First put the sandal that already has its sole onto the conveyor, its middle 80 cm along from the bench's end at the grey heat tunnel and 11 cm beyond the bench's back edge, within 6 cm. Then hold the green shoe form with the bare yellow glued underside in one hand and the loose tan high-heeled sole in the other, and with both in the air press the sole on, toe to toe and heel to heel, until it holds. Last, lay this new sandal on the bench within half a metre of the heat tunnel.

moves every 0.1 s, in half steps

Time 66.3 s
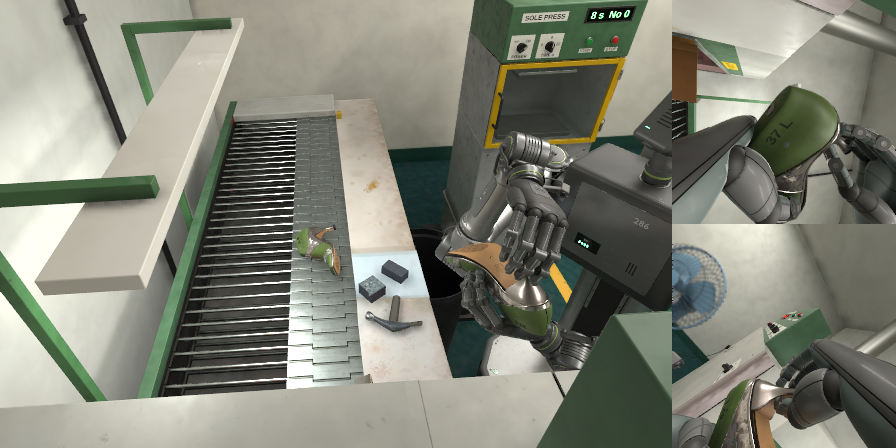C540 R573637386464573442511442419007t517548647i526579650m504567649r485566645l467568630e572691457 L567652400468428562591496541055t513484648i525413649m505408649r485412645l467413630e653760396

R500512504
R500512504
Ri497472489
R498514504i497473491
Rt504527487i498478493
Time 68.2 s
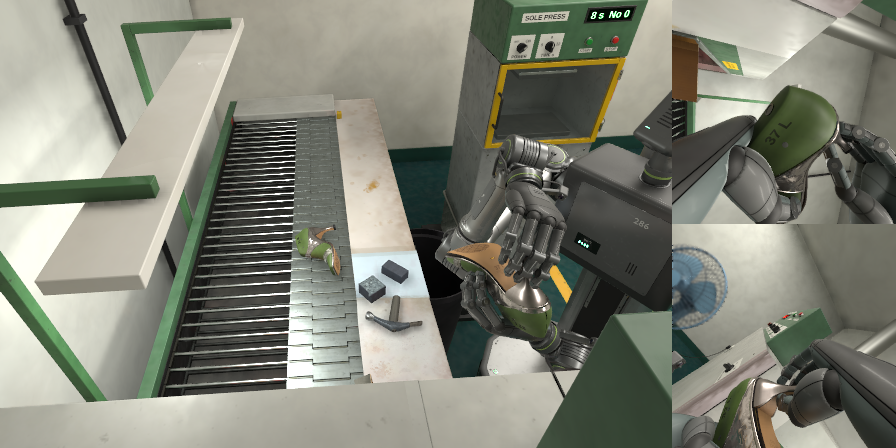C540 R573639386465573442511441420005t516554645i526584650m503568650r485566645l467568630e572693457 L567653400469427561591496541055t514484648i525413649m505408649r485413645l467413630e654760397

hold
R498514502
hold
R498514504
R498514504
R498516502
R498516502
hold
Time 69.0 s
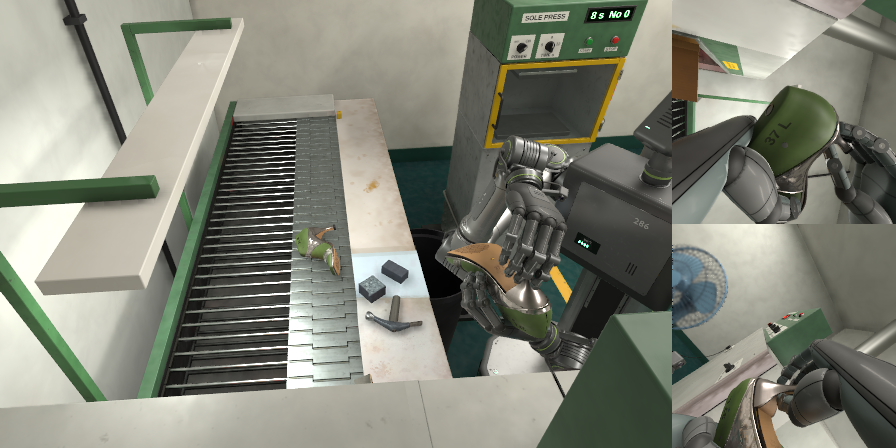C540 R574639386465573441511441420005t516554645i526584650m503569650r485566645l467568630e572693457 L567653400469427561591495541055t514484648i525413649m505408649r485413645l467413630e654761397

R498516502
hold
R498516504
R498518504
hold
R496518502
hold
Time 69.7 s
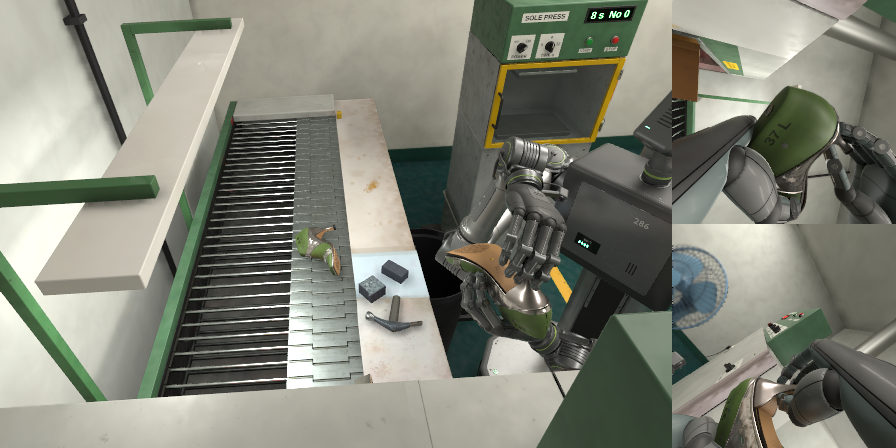C540 R574640386465573441511441420005t516555645i526585650m503569650r485566645l467568630e572694457 L567653400469427560591495541055t513484648i525413649m505408649r485413645l467413630e654761398

R496518502
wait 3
R498518502
hold
R496520502
R496520504
hold
R496520504
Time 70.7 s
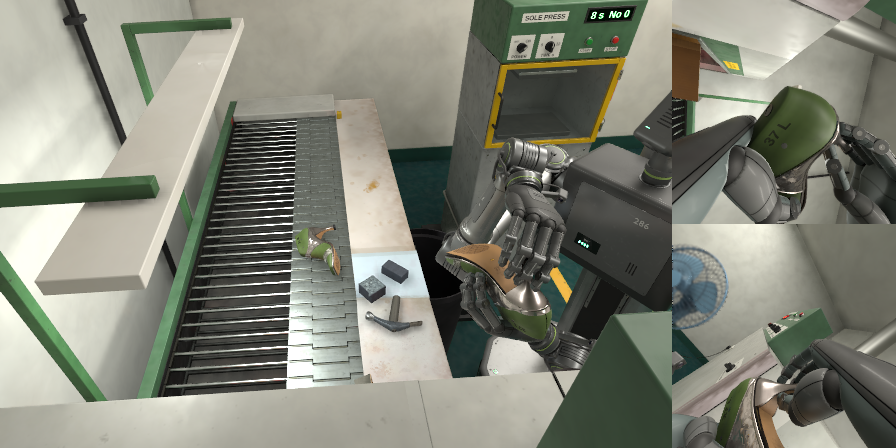C540 R574640386465573441511441420004t516555644i526585651m503569650r485566645l467568630e573695457 L567653400469426560591495541055t513484648i525413649m505408649r485413645l467413630e654761398

R496522502
hold
R496522502
hold
R496522504
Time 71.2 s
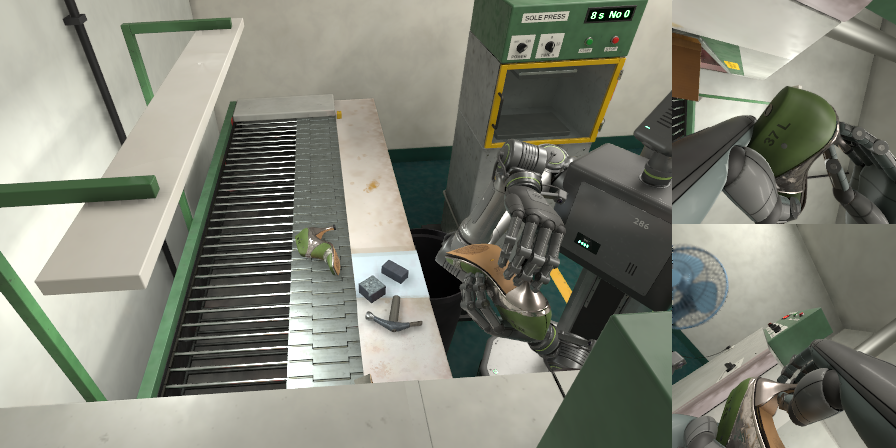C540 R573641386465572441511441420004t516556644i526586651m503570650r485566645l467568630e573695457 L567653400469426560591495541055t513484648i525413649m505408649r485413645l467413630e654761398

hold
R496522504
R496524502
hold
R496524502
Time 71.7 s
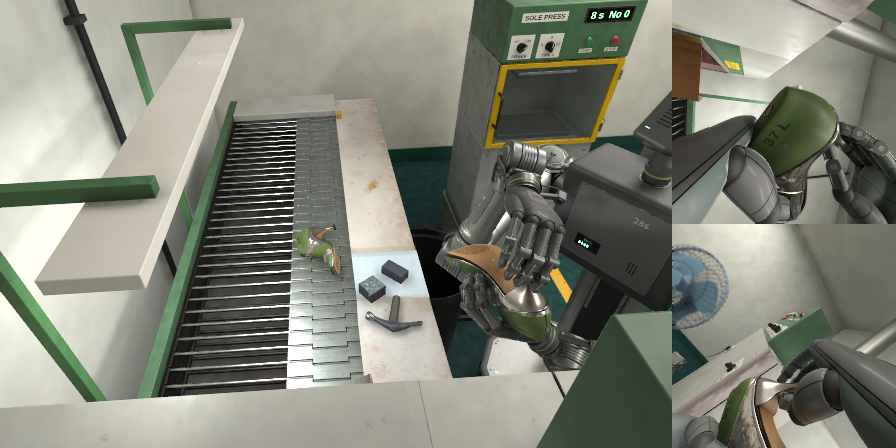C540 R574641386465572441511440421004t516557644i526587651m503570650r485566645l467568630e573696457 L567654400469426559591495541055t513484648i525413649m505408649r485413645l467413630e654761399

R496524504
R496524504t506518491
hold
R496524502
hold
Rr501496498
hold
R494524504
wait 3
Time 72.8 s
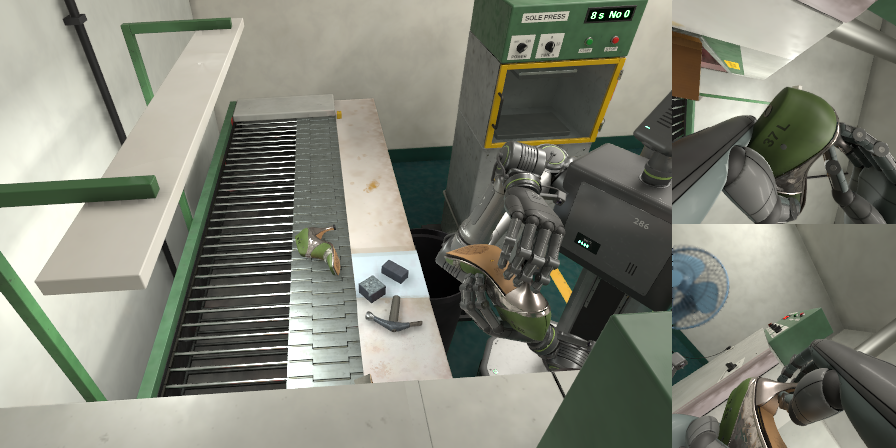C540 R574642386465572440512440421004t516557644i526587651m503570650r486564643l467568630e573696457 L567654400470425559591495541055t512484648i525414649m505408649r485413645l467413630e654762399

R496526502
R496526504
R496528504
R496528504
R496528504
R496530504
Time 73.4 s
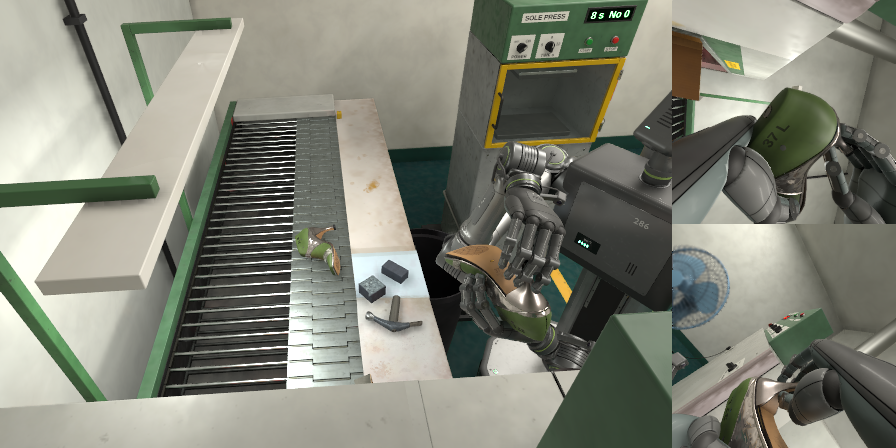C540 R574642387465572440512440421004t516558643i526588651m503570650r486564643l467568630e573697457 L567654400470425559591495541055t511484648i525414649m505408649r485413645l467413630e654762399

hold
R496530504
hold
R494530504
R494532504
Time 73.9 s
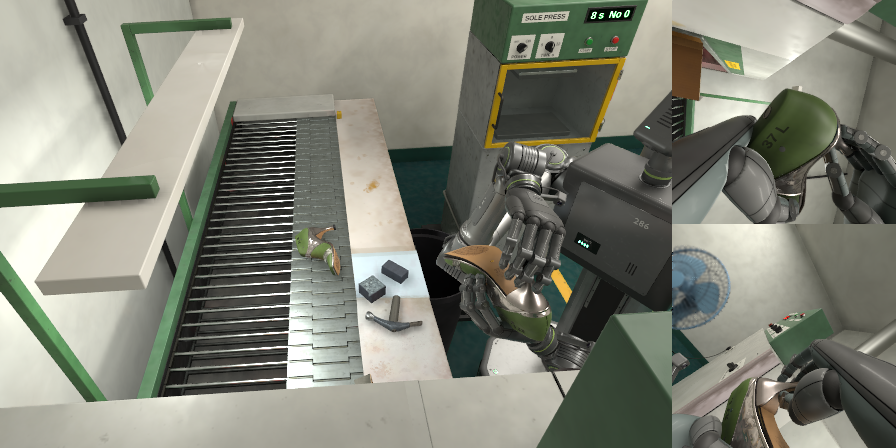C540 R574643387465572440512440421003t516558643i526588651m503571650r486564643l467568630e573698457 L567654400470425559591495541055t510484648i525414649m505408649r485413645l467413630e654762399

hold
R494532504
R494532504
R496532504
R494534504
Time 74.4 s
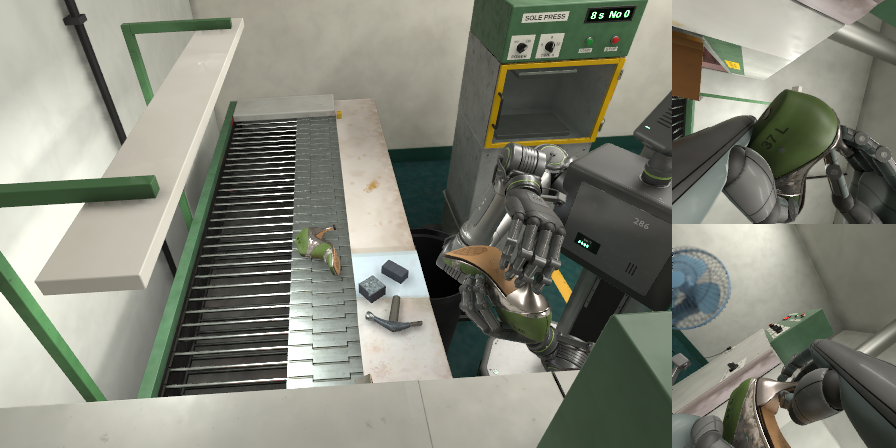C540 R575643387465572440512440421003t515559643i526589651m503572650r486564643l467568630e573698457 L566654399470425559591495541055t509485647i525415649m505408649r485413645l467413630e654762400

R494534504t506515492
R494534504
R494534504
hold
hold
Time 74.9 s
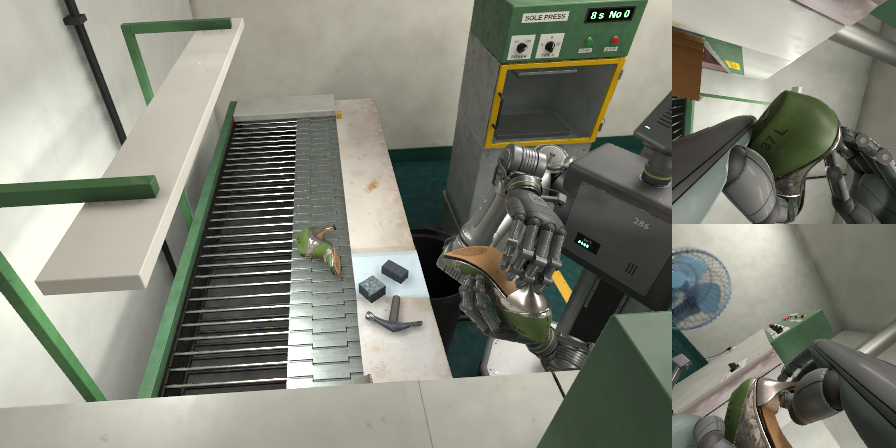C540 R575644387465572440512440421003t515560642i526589651m503572650r486564643l467568630e574699457 L566655399470424558591495541055t508485647i525415649m505408649r485412645l467413630e654762400

hold
R490526501
R490522501
R490514499
R490508499
R492502500
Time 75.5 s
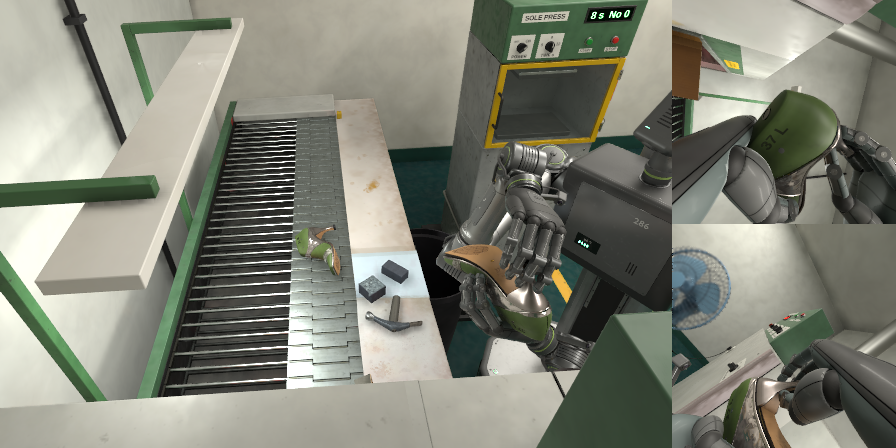C540 R575642387465572440512440421003t516559643i526589651m503571650r486563643l467568630e573697457 L567654400470425559591496541055t510485647i525415649m505409649r485413645l467413630e654762399

R492498500
R494494500
R494492500
R496490500
R496488500 L504484506488498495500
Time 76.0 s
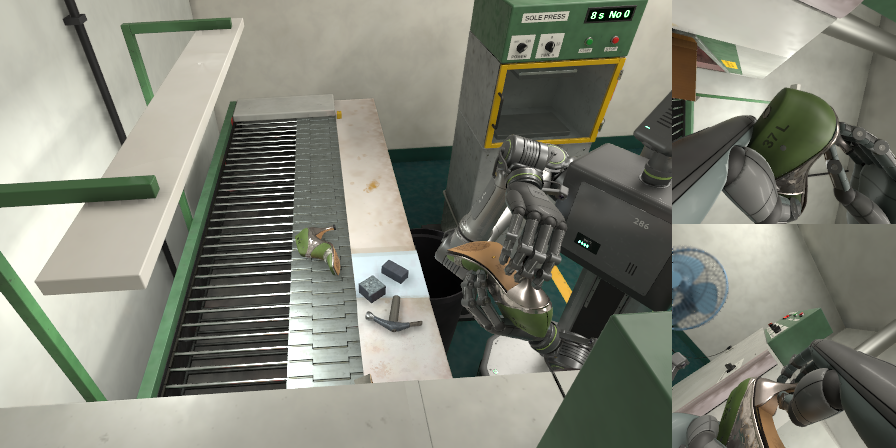C540 R574639387465574442511442420003t516557644i526586651m503568649r486562643l467568630e572693458 L567652400470427561591496540055t514485648i525415649m505409649r485415645l467413630e653760397

R496488500t505518490m502491496 Lm500508497r500504499
R498488500
R500488500t504520490i498473493m502493497
R500488500
R502490502t503522489i498475493m501495497 L502494504t503462492i500516496
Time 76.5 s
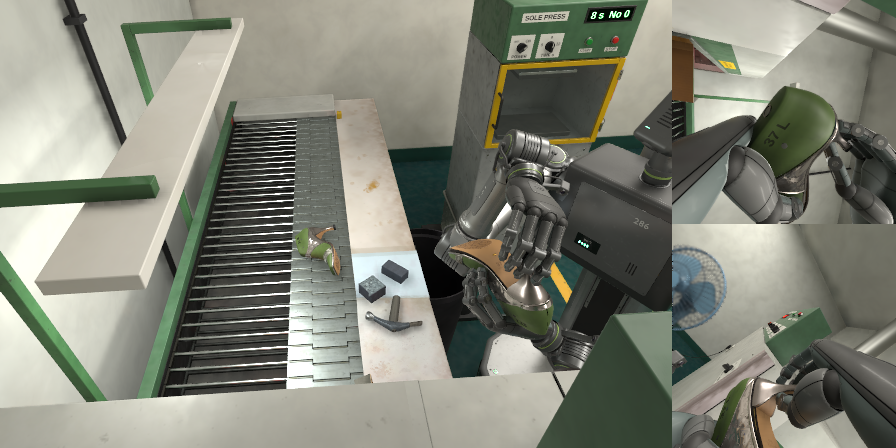C540 R573637386465574443510443419003t518554644i527583651m505565649r486562643l467568630e571689458 L567651400469429563591497541055t516485648i525414649m505410649r485416644l467413630e653759395

R502490502
hold
hold
Lt501463492
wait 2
R504492500
